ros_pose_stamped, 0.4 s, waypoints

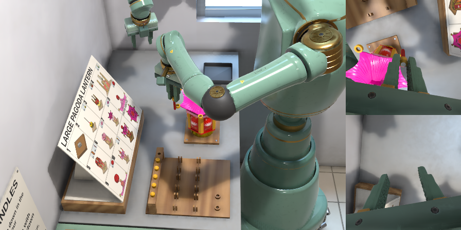R 538 -199 263, 6 -26 -96, -97 -22 0, 50. L 442 78 227, 1 0 -100, 77 -64 0, 14. Base. Camera 474 1182 1220, -2 -72 -70, -100 7 -5
right_pose: {position: {x: 0.5382, y: -0.1986, z: 0.2635}, orientation: {x: 0.775, y: -0.617, z: 0.105, w: 0.085}}
right_gripper: {position: 0.0499}
left_pose: {position: {x: 0.4421, y: 0.0784, z: 0.2267}, orientation: {x: -0.906, y: -0.423, z: -0.003, w: 0.000}}
left_gripper: {position: 0.0136}
base: {forward: 0.0000, left: 0.0000, turn_left: 0.000}

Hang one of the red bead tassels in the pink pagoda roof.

right_pose: {position: {x: 0.5380, y: -0.1984, z: 0.2636}, orientation: {x: 0.776, y: -0.616, z: 0.107, w: 0.087}}
left_pose: {position: {x: 0.4308, y: 0.0621, z: 0.2380}, orientation: {x: -0.907, y: -0.420, z: -0.002, w: 0.000}}
left_gripper: {position: 0.0000}
base: {forward: 0.0001, left: -0.0003, turn_left: 0.001}
